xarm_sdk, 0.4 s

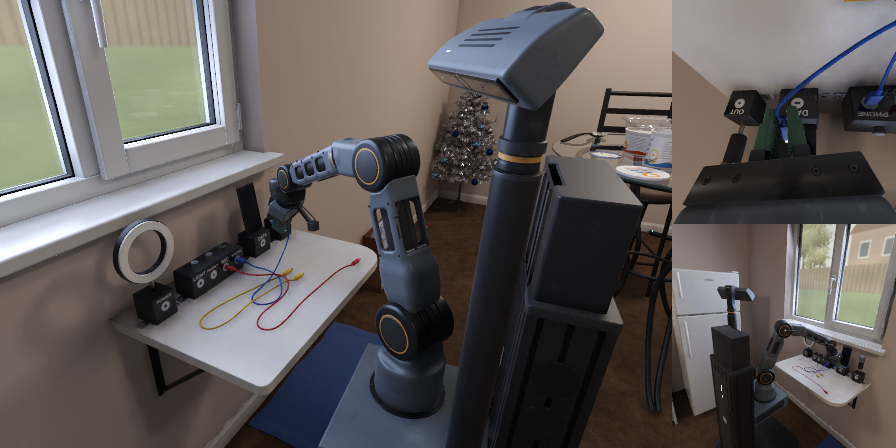R 499 -267 106, 39 -24 -89, 14 97 -20, 12. Base. Camera -34 656 578, 34 -85 -40, -93 -37 1
arm.set_servo_cartesian([499.3, -266.9, 105.5, -167.1, 24.7, 177.1])
arm.set_gripper_position(107)
base.move(0.0, 0.0, 0.0)

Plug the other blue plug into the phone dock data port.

arm.set_servo_cartesian([501.0, -266.5, 82.6, -173.0, 12.7, 175.2])
arm.set_gripper_position(62)
base.move(-0.1, 0.0, 0.0)
